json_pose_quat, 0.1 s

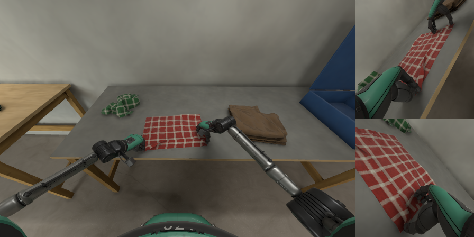R 518 -145 17, -3 -2 -100, 92 40 -4, 73, tips 15 2 124, 21 92 125, 4 89 125, -13 86 122, -27 87 109. L 435 187 16, 15 -8 -98, -86 48 -17, 0, tips 13 -49 121, 21 -46 124, 6 -51 126, -13 -47 122, -28 -49 109. Base. Head 0 42. Camera 106 0 577, 71 0 -71, 0 -100 0
{"right": {"position": [0.518, -0.145, 0.017], "rotation": [0.009, -0.548, -0.837, 0.016], "gripper": 0.073, "thumb": [0.015, 0.002, 0.124], "index": [0.021, 0.092, 0.125], "middle": [0.004, 0.089, 0.125], "ring": [-0.013, 0.086, 0.122], "little": [-0.027, 0.087, 0.109]}, "left": {"position": [0.435, 0.187, 0.016], "rotation": [0.044, -0.504, 0.860, -0.075], "gripper": 0.000, "thumb": [0.013, -0.049, 0.121], "index": [0.021, -0.046, 0.124], "middle": [0.006, -0.051, 0.126], "ring": [-0.013, -0.047, 0.122], "little": [-0.028, -0.049, 0.109]}, "base": [0.000, 0.000, 0.000], "head": [0.001, 0.733]}

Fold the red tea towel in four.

{"right": {"position": [0.515, -0.146, 0.014], "rotation": [0.012, -0.547, -0.837, 0.019], "gripper": 0.078, "thumb": [0.015, 0.003, 0.124], "index": [0.021, 0.090, 0.125], "middle": [0.003, 0.099, 0.126], "ring": [-0.013, 0.090, 0.122], "little": [-0.028, 0.091, 0.108]}, "left": {"position": [0.436, 0.188, 0.014], "rotation": [0.042, -0.504, 0.860, -0.074], "thumb": [0.020, -0.078, 0.104], "index": [0.019, -0.028, 0.115], "middle": [0.005, -0.038, 0.120]}, "head": [-0.001, 0.733]}
